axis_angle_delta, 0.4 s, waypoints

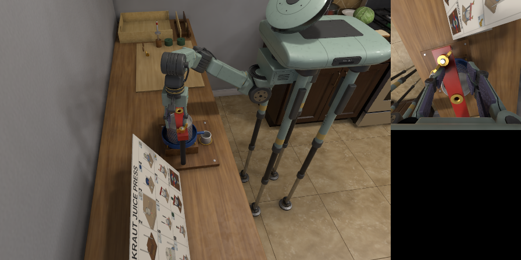R 665 295 237, 1 0 -100, 97 -25 1, 48. Base. Camera 706 1000 907, -11 -69 -71, -99 15 1

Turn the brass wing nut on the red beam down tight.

position: -1.0 4.2 0.0; rotation: -0.05 -0.05 1.00 3.4; gripper: 4.8
base: 0.0 0.0 0.0
